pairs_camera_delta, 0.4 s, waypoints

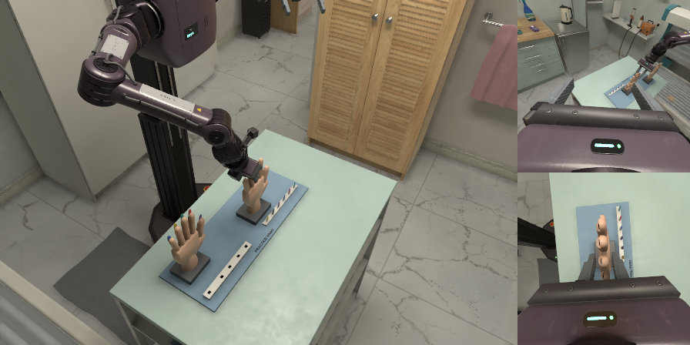R -26 9 1264, 26 34 91, 84 38 -38, 29. L 151 -527 1341, 22 92 -33, -96 15 -21, 110. Base. Camera 1107, 0 -70 -71

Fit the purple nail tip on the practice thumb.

R: position x=-6 y=-9 z=-24 rotation rx=+0.0 ry=+1.7 rz=+1.9 | L: position x=+0 y=+0 z=+0 | base forward=+0 left=+0 turn_left=+0.0
